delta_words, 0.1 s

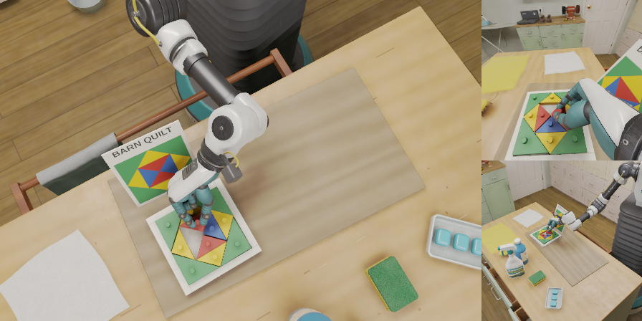R -92 904 108, 12 78 -62, -98 0 -19, 2, tips 15 33 124, 16 54 126, 6 45 62, -10 43 56, -22 42 51. Base. Camera 1850, 0 97 25, 100 0 0

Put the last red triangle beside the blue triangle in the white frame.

R down 4 near 1 cw 2 close 2t501509498i502490497m500500500r500499500l501500500 B500500500
